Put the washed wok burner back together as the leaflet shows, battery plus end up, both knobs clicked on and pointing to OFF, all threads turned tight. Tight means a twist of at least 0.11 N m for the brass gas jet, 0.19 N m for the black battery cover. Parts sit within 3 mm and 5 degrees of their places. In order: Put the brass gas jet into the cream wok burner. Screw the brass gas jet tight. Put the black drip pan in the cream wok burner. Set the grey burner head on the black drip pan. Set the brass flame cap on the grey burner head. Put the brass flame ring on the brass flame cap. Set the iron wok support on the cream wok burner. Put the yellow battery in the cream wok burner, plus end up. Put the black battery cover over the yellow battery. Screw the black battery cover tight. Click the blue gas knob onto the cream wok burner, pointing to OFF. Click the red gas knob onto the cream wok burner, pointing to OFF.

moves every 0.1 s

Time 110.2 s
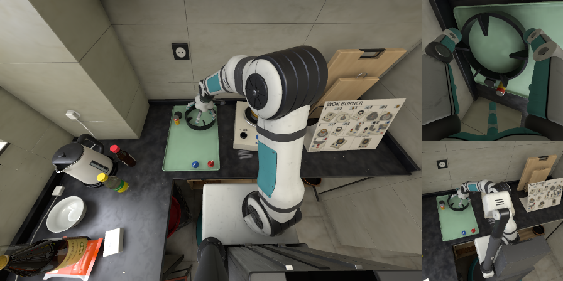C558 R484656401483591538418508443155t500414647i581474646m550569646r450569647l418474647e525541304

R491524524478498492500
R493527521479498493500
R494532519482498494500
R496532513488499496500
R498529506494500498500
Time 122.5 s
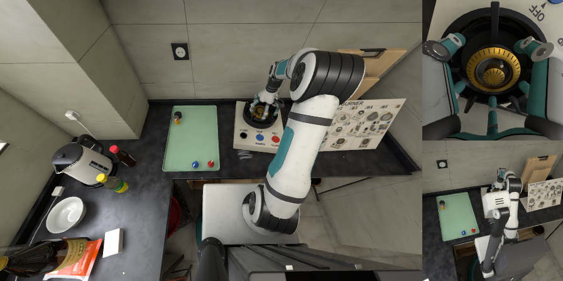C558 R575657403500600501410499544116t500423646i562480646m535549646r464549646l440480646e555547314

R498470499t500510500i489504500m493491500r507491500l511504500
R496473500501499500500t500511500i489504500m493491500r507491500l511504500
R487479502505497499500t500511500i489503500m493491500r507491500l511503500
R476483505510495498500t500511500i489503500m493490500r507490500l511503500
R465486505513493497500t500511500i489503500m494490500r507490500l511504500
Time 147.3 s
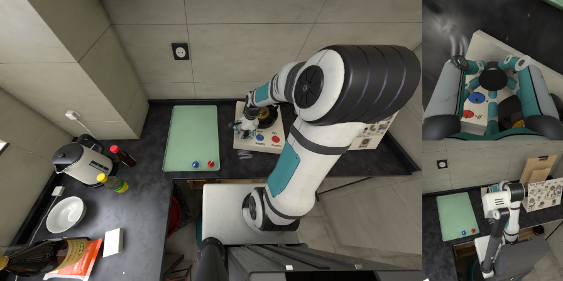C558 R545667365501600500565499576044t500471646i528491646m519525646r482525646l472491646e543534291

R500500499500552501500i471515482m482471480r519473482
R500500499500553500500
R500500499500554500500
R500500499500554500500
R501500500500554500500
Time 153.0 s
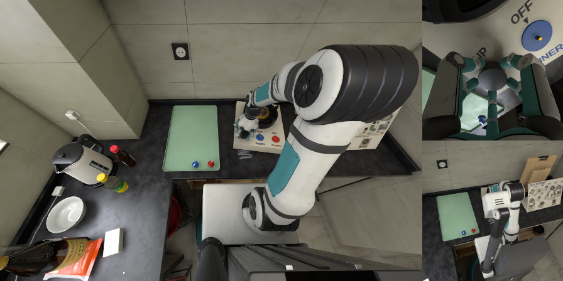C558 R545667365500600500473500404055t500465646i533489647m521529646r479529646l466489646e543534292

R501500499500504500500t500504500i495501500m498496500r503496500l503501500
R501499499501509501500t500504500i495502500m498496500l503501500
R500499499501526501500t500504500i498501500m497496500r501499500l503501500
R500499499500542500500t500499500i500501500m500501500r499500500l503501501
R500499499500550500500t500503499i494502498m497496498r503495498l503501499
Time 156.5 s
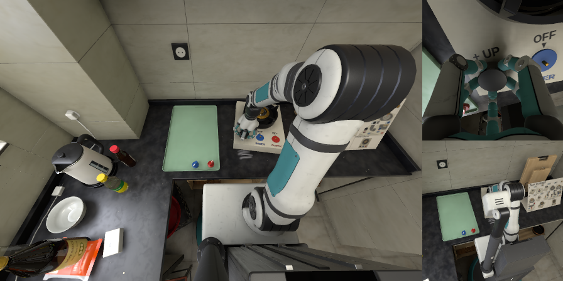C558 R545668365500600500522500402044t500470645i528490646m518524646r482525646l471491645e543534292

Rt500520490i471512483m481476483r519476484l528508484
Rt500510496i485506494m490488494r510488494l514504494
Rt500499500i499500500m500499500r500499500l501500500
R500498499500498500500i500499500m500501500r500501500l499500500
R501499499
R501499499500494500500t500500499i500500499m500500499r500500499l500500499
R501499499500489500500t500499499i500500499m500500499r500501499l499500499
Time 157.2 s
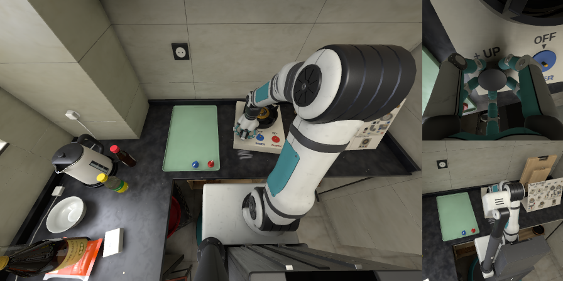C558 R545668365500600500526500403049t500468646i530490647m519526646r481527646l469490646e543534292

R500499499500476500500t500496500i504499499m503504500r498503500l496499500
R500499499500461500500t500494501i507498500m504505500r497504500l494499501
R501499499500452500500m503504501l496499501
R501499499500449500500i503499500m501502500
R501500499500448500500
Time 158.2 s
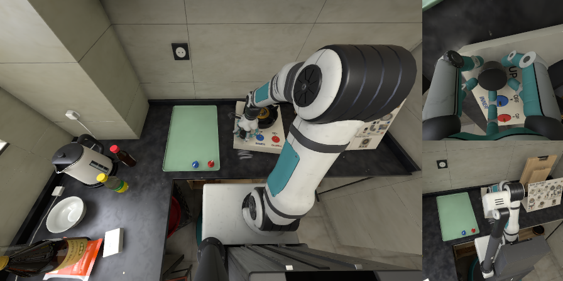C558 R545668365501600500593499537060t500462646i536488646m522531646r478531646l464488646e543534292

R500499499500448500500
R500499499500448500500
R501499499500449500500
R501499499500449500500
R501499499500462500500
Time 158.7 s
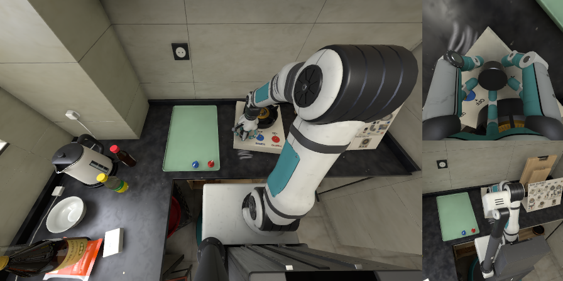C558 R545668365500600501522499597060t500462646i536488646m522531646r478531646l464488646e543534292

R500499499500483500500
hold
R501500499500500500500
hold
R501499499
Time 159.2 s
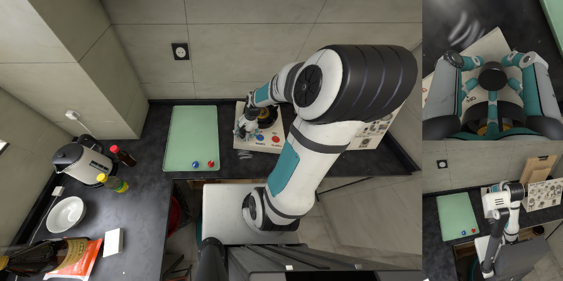C558 R545668365500600500507499600060t500462646i536488646m522531646r478531646l464488646e543534292

hold
Rt500501500i499501500m499499500l502500500
Rt500504500i496502500m497497500r502497500l504501500
hold
R501499499500501500500t500504500i496501500m498497500l504502500
R501499499500503500500t500504500i496501500m498496500r502497500l504502500
R500499499500505500500t500504500i496501500m498496500l504501500
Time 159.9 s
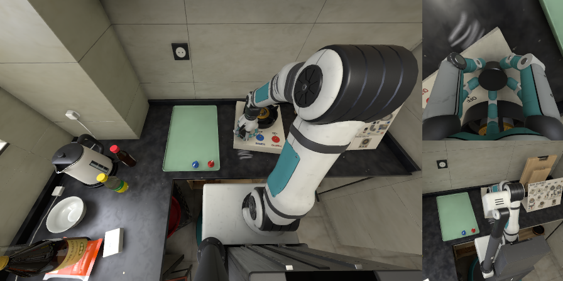C558 R545668365500600500509500600051t500467646i531490646m519527646r480528646l469490646e543534292

R500499499500507500500t500504500i496501500m498496500r502497500l505501500
R501500499500512500500t500499500i496502500m500501500r500499501l500499500
R501500500500517500500t500505498i493503497m494493497r504494497l509503496
R501500500500519500500t500514494i481507491m487483490r512483491l521506490
R501500499501519500500t500522489i471510482m481474482r518475483l531510482
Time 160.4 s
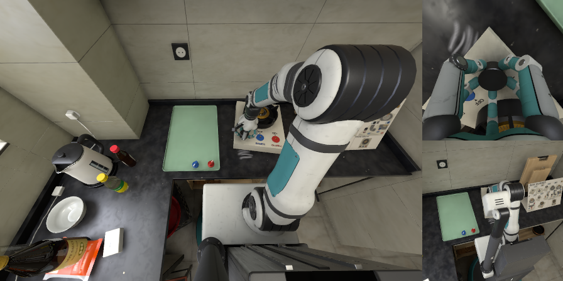C558 R545668365501600500534500594046t500470646i529490646m519525646r481525646l471491646e543534292

R501499499501519500500t500522488i470511482m480474482r518475483l531510481
R501499499500519500500t500521489r518476484l530510482
R501498500500519500500i471511483
R501498500500519500500
R501498499500519500500
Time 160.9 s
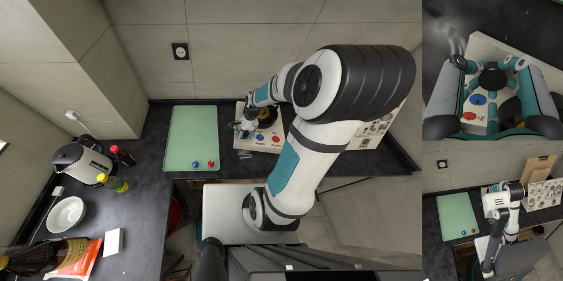C558 R545668365501600500565500576044t500471645i528490646m519524646r482525645l472491646e543534292

R501498499501519500500
R501498499501519500500
R501498499500519501500
R501498500500519501500m479476483l530508483
R501498500500519500500
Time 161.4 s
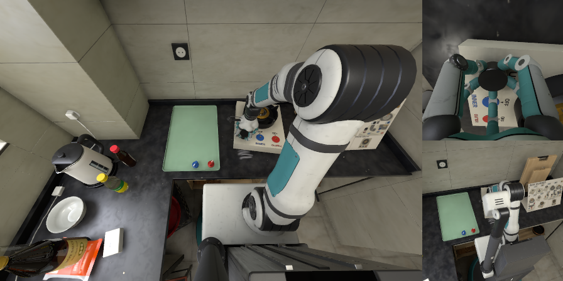C558 R545668365500600500587500549044t500471645i528490646m519524646r483525645l472492646e543534292

R501498499500520500500
R501498499500519500500i472513483m478477483r516475484
R501498499500514500500
R501498500500509500500i472514482m476477482l530506483
R501498499500507500500
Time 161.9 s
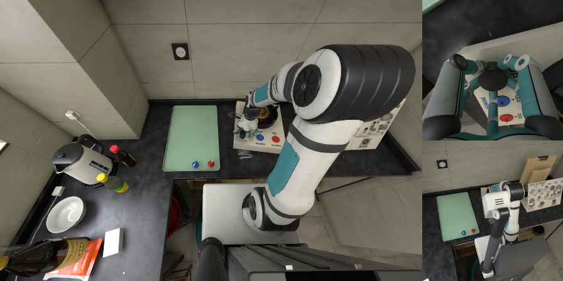C558 R545668365501600500597500523044t500471645i528489646m520523646r483525645l472492646e543534292

R501498499501507500500
R501498499501507500500
R501498499500508500500m476478482r515474484l531505483
R501499499500500500500
Ri472516482m474479482r513473484l531502483
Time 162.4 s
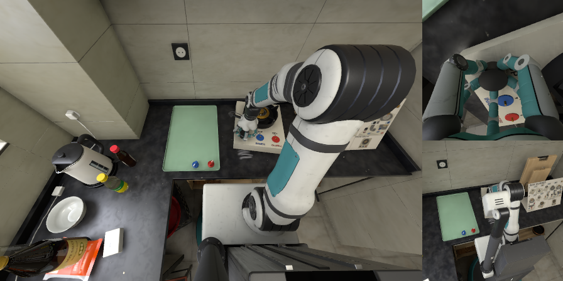C558 R545668365501600500599499515044t500471645i528488646m521523646r484526645l472493646e543534292

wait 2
Ri472516482m474479482
hold
R501499499500505500500
R501499499500510500500i473517482
R501499499500515500500
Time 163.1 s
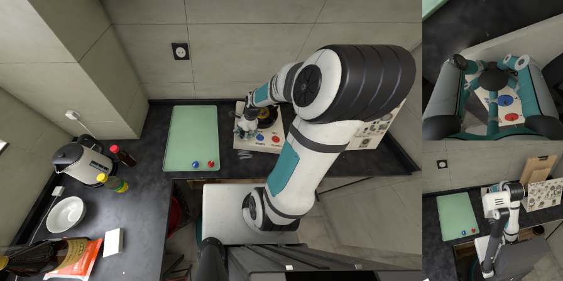C558 R545668365501600500599499515044t500471645i528489646m520523646r484526645l472493646e543534292

R501499499500519500500i473519482m472481482r512472484l532500483
R501499499500518500500
R501499499501514500500i475523482m468483482r508469484l533494483
R501499499500511500500i477525482m467484481r506468483l534491482
R501499499500510500500i478527482m467484481r505467483l535489482
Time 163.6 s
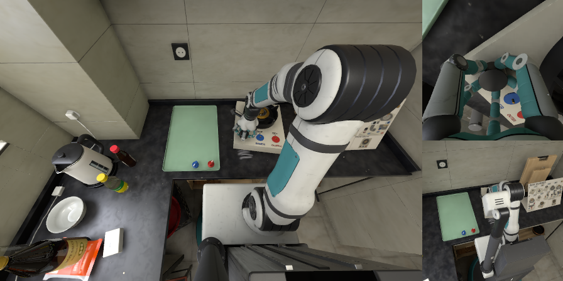C558 R545668365501600500600499491044t500471645i525484645m521522646r488528645l471497645e543534292

R501499499500499500500t501520490i478529482r504467483l535488482
Rt501520490i479531482r503466483l535487482
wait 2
Rt501520490m471482481r504466482l535492481
Rt501516493i481523486m479483486r506473487l529497486
Rt500505498i493506497m492495497r502491497l510499497
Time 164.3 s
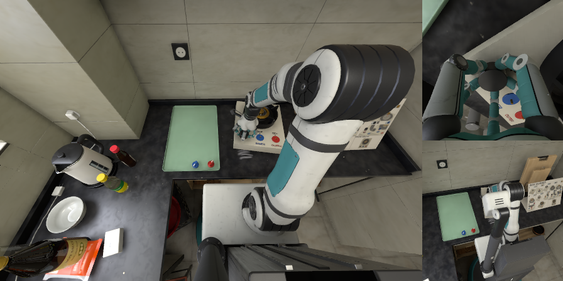C558 R545668365501600500600499496044t500471645i525486645m519524646r486527645l471493646e543534292

R501498498t500499500i501500500m500500501r500500501l500499500
Rm500501500r499500500l500499500
R501497499r499500500l500499500
R501492499t500500499i500502499m499501499r499500499l500499499
R500487499501501500500t500498499i502501499m500502499r498502499l497498499
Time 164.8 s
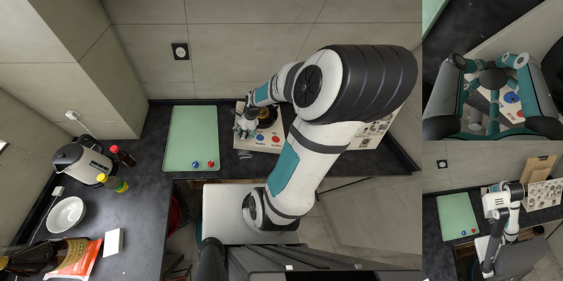C558 R545667365501600500600499493049t500468646i528484646m521526646r485529646l469493646e543534291

R495482498502498500500t500496499i503500499m501503499r497503499l496498499
R487480496503495500500t500497500i503500500l497499500
R472484493505491500500t500498501i504501501m501502500r497500501l497498501
R459489489507487501500t500498501i504503501m501502501r497499501
R450492483509484502500t500498501i504503501r497499501l499498501
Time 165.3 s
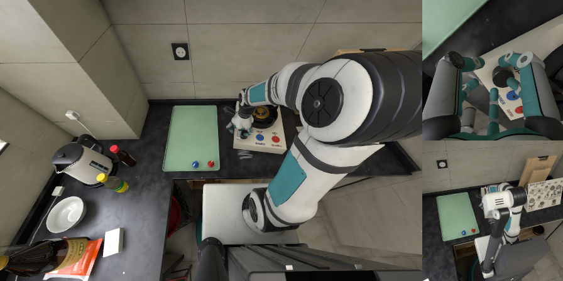C558 R533659362501600508600499505056t500464646i533486646m522529646r481531646l465490646e541531280

R447493479510482502500r498499501
R447495475509481502500l500499500
R448496472508481503500i501501500r499500500
R450498468507481504500r499500500
R452500465506480504500
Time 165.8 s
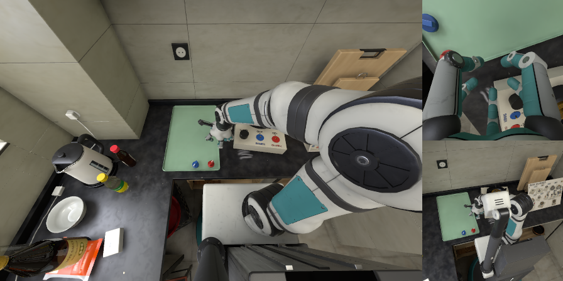C558 R504657349492597523592498539058t500463646i535488646m522530646r479530646l464489647e542529265

R454502463504479503500
R456505462501479501500
R460509464497479498500
R464512467495480496500
R472511473496483497500
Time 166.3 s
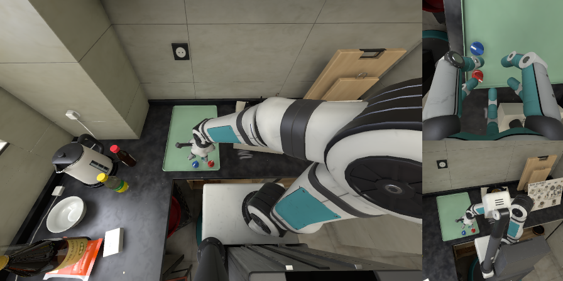C558 R481660330486597519571497570058t500463646i535488646m522530646r478530646l464489646e540529265

R481508480497487499500
R491504489
R498501496
hold
R501499500500499500500
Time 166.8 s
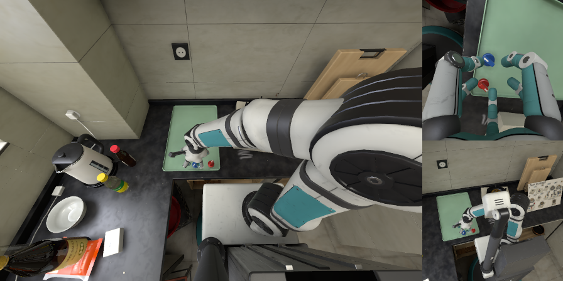C558 R476663325485598515563498578058t500463646i535488646m522530646r478530646l464489646e538529267

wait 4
R501500500
hold
hold
hold
R501504502499490497500t500502500i498501500m498498500r502497500l503501500
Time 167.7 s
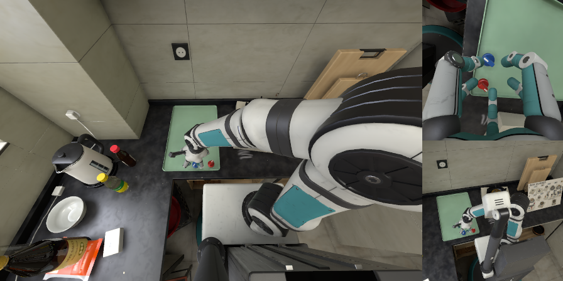C558 R476663325485598514560497580058t500463646i535488646m522530646r478530646l465489646e538529267

R501509503499478493500t500504500i496501500m497497500r502496500l505501500
R501513505498471491500m497496500r503496500
R501516505497468491500t500504500i496501500m497497500r502497500l504501500
R500521505496467492500i496502499m497496499r503496499l505502499
R500525504495468492500t500510496i485505494m490487494r509487494l516505494
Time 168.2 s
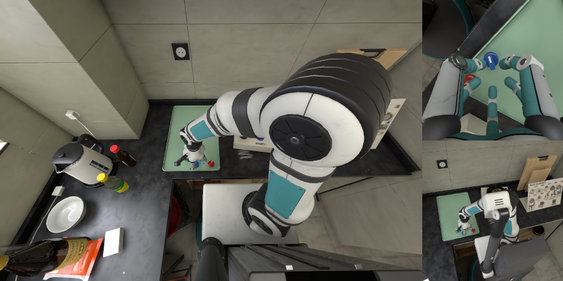C558 R476672327496600503508497600044t500469646i529491646m518524646r482524646l472491646e527532278

R501526503496477495500t500501500i499500500m500500501r500500501l500500501
R501524501498487497500i503499502m502503502r498503502l496499502
R501518500500494499500
R501513499t500498501
R502506499m501501500
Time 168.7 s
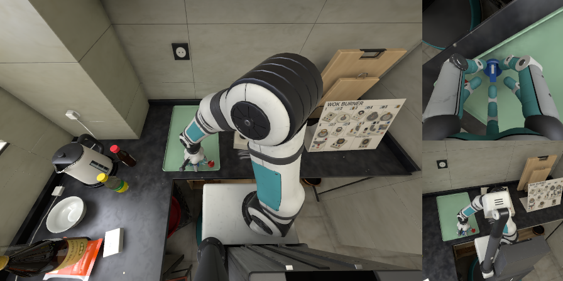C558 R476683328500600500489500599045t500469646i529490646m518524647r482524647l471491647e518536287

hold
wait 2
Rt500501500i499501500m499498500r501498500l502500500
Rt500505500i496502500m497496500r503496500l505501500
Rm497496500r503496500l505502500
Rt500505500i495501500m497496500r503496500l505502500
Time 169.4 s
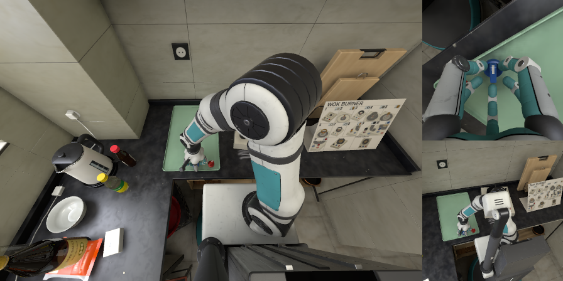C558 R476683328500600500489500599038t500473646i527492647m516522647r484522647l475492647e518536287

Rt500505500i495501500m497496500r503496500l506502500
Rt500504500i495501500m497496500r503496500l506502500
Rt500505500i495502500m497496500r503495500l506502500
Rt500505500i495502500m497496500r503495500l506502500
Rt500499500i500500499m497495500r504495500l506502500
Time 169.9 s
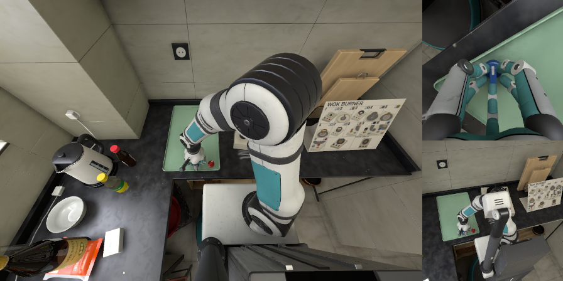C558 R476683328500600500489500599024t500480647i521494647m512516647r488516647l483495647e518536287

Rm496495500r504495500l506502500
Ri500499499m496495499r501499499l506502499
Rm496495499l507502499
Ri500499500l504501499
Rt500508496i490503495m493491493r508489494l512504493
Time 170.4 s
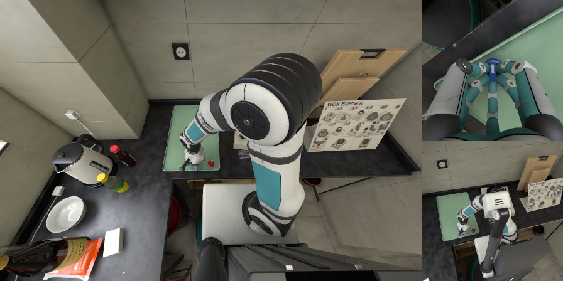C558 R476683328500600500489500599020t500477647i522493646m509511648r490513647l489496648e518536287

Rt500516492i479506488m487482485r515480486l522507484
Rt500520488i473508482m482477477r518476480l529510476
R500498500t500516490i476504485m481480479r514481483l526514477
R500492500t500515491i478501487m481482481r513484485l523517479
R501485501500502501500t500509495i484498492m485488488r509489491l516515486
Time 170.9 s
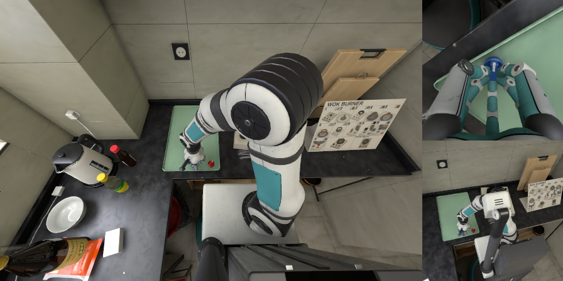C558 R476683328500600500489500599008t500483644i517499643m509507645r495506643l493493646e518536287

R503482506502510503500t500508496i485497493r509490492l515515487
R506481514504519505500i485496493l515515487
R510476524508525509500m484487487r509489491l517516486
R515470533511528512500t500511494i482496491m482485485r511487489l519518483
R522466537512528514500t500513493i479497489m480483482r513485486l521519480
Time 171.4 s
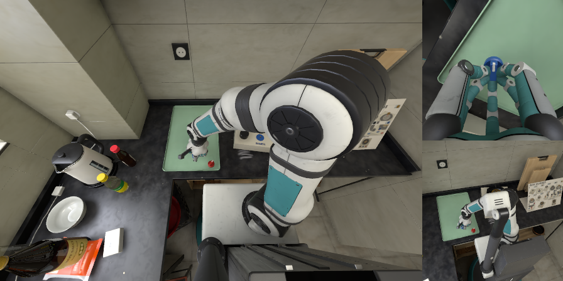C558 R480670338489599513525490596009t500483644i517498644m509508645r495507644l492494646e530531278

R526465539513528514500t500515491i476497486m479481479r514483483l523520477
R531464538513528514500m479482480l523520477
R536463536513528514500t500514492i476496486l522520479
R542463532512529514500l521521479
R546465528510529514500
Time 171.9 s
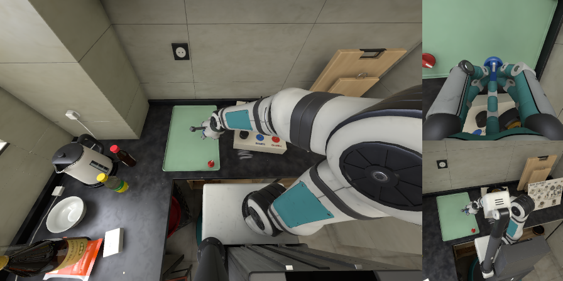C558 R497650359478587544574485566008t500484644i517498644m509508645r495507644l492494645e543529262

R550468523508530513500i476495486m478483480r514483483
R553471519505532512500
R555479513500532511500i476493486l521522478
R556486509495532511500
R555495505491532510500
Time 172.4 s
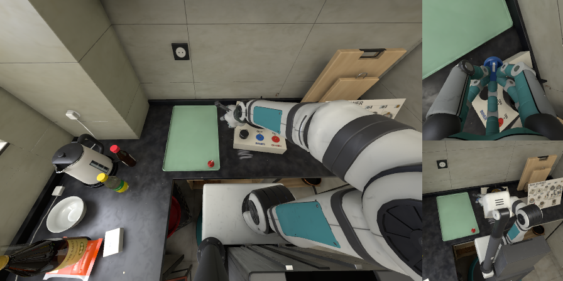C558 R525637368489581557599504513008t500484644i517498644m509508645r495507644l492495645e545530249

R553503502487531508500i475492486m477483480r515483483l520523478
R550510499484530507500
R548515495483530507500
R545519492481529507500t501513492i475491486l520524478
R542522490480528506500
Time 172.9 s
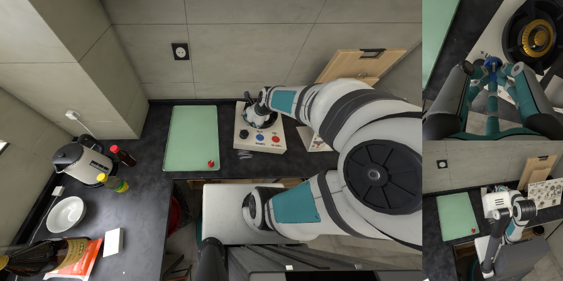C558 R551643366502594534589514456008t500484644i517498644m509508645r495507644l492495645e543529260

R539523488480528506500
R535524487481529506500t501513492i475489486m476484480l520525478
R528523488484528505500
R520522490487526503500
R511521494493517501500t501513492m475484479r515482482l519526478
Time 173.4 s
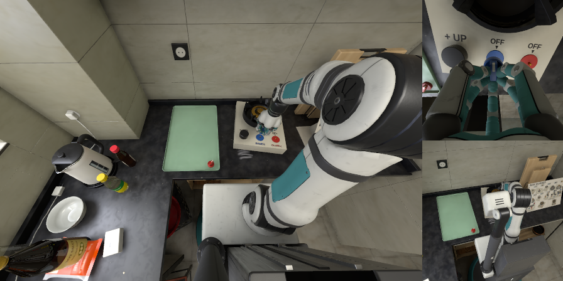C558 R567655359500600502553502415008t500484644i517498644m509508645r495507644l492495645e547531279

R504520497498508500500
R501512498
R500504499t501513492l519527478
R500500499500500500500t501513492m474484479r516482482
Rt501513492
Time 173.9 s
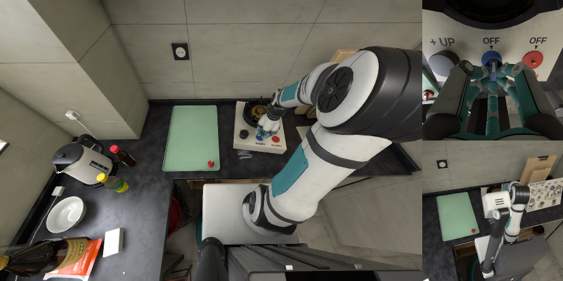C558 R568661359500600500546500411008t500484644i517498644m509508645r495507644l492496645e549532284

R500499499t501513492
R499500499500498500500t502513492
R497501499500497500500t502513492
R498503499t502513492m473485478r516481481
R499504499t502512492
R500505499t502512492
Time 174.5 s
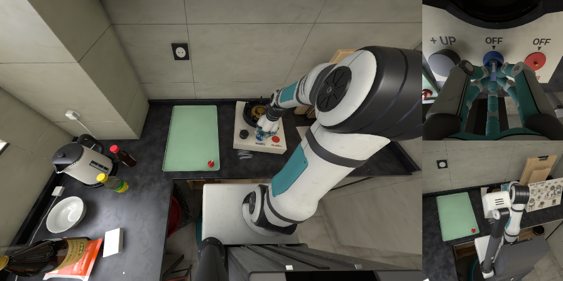C558 R567662358500600500549500413008t500484644i517498644m509508645r496507644l492496645e549532285

R500505499t502512492
R501505499t502512492
R501505499t502512493i476489487
R500505499t502512493m472485478
R500505499t502512493
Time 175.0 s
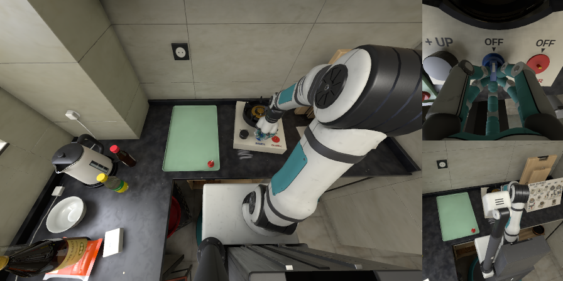C558 R567665358500600500549500413008t500484643i517498644m509508645r496507644l492496645e549533287

R500505499t502512493
R500505499t502512493r515482482
R500507499t502512493
R501510499t502512493r516481481
R500511499t500514491i478503485m482479480r513480482l525510479
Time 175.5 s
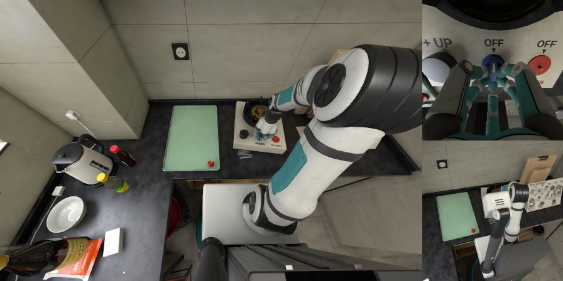C558 R568667359500600501549501413008t500484643i517498643m509508645r495508644l492496645e549533288

R500513499
R500514499
R501500501
hold
hold
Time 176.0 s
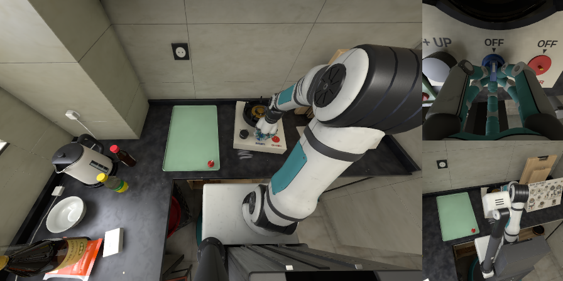C558 R568666358500600500549500413008t500484643i517499643m510508645r495507643l493494645e549533288

R500500500501500500500
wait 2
Rt500508495i487502493m489488490r508489491l514507490
R500499500t500501499i499500499m499499499r501499499l502501499
Rt500499500i501500500m500501500r500501500l499500500
R501498500
R501492500t500499500m500500499r499500500
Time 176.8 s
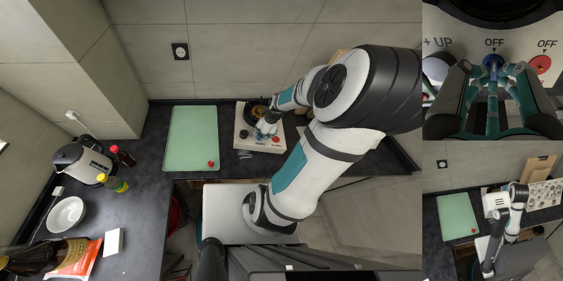C558 R567666358500600500549500413012t500482644i519499644m511509646r495508644l491493645e549533287

R500486500500499500500i500499499m500500499l499500499
R498482500502493500500t500496499i503498499m502502499r497503499l496499499
R495480500504486499500t500490502i509495502m506510501r492511501l487497501
R488478501507479498500t500487503i511493503m508514502r489515503l482497502
R480477501511474496500l485498502
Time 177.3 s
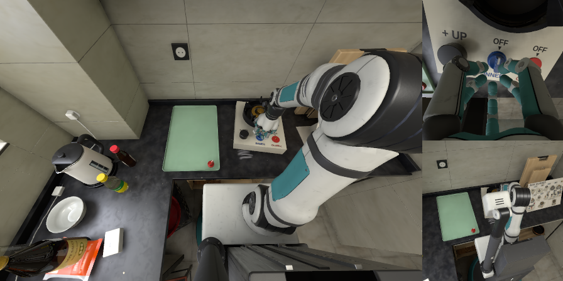C558 R566658359501600505561503421026t500475645i524495644m514515645r490514644l484492645e546530278

R473477500514472495500t500496501m503507501r495507502l490499501
R469478500515471494500i501499501
R467481499514471494500t500501500i499499501r498502500
R465484497513471494500
R463489496511470494500i499500500r499501500
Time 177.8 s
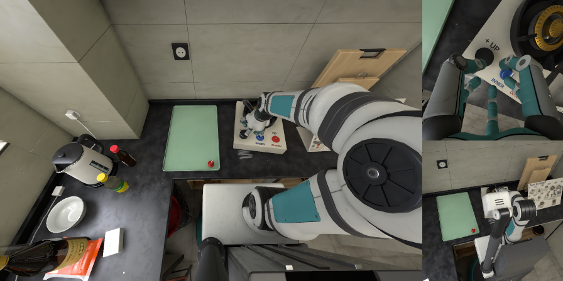C558 R550647360503595531593509466045t500469646i530490647m518524647r482524647l471490647e542529256

R462493495508469493500
R461498493505468493500
R461503492502468493500
R462507489499469492500
R463510487496469492500
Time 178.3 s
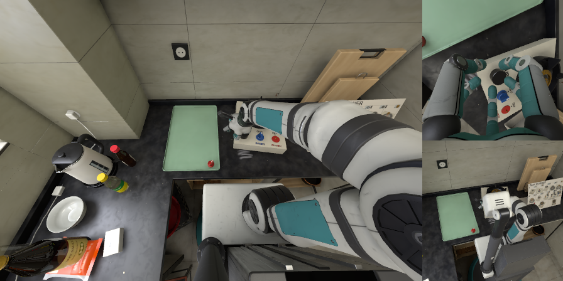C558 R528645357494592540597496524045t500469646i529491647m518525647r482525647l471490647e545530250

R465513483494468492500
R467515480493468492500
R469516478492469492500
R472516475491470492500
R475517473490470492500
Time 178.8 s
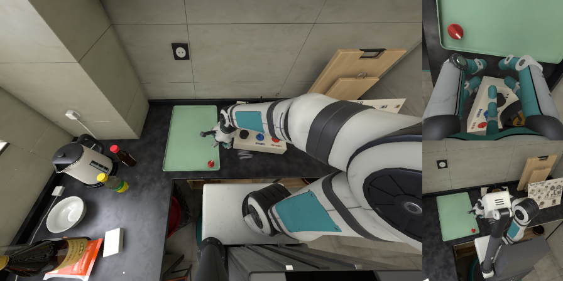C558 R508654345491597522561488578045t500469646i529491647m518525647r482525647l471490647e545529258

R478516471489470492500
R482514472490472493500
R485512475491476494500
R490510480492481495500
R494507485494487497500
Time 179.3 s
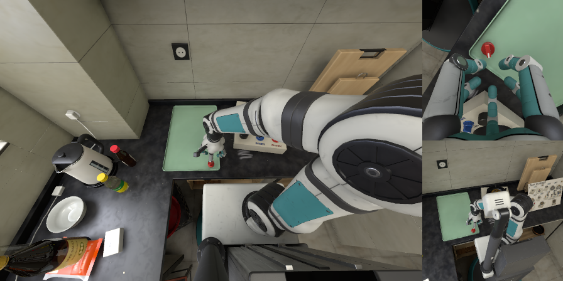C558 R499661331498600503516497599045t500469646i529491647m518525647r482525647l471490647e540529267

R498503492497493499500
hold
hold
hold
R500511500
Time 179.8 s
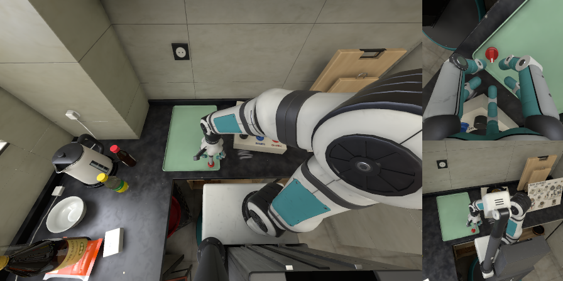C558 R498662329499600501510500599045t500469646i529491647m518525647r482525647l471490647e539529268

R500523499499500499500
R501531499
R501532499
R502529499
R501523499
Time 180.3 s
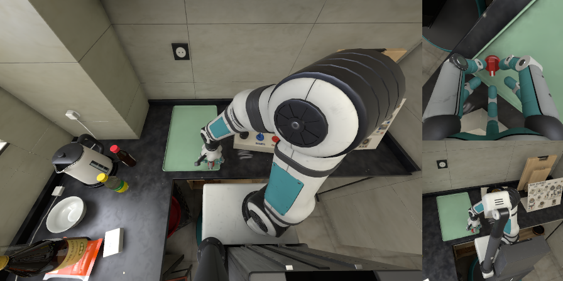C558 R498679328501600499510501599045t500469646i529491647m518525647r482525647l471490647e531532280

R501517499
R501512499
R501506499
R501501499
hold
hold
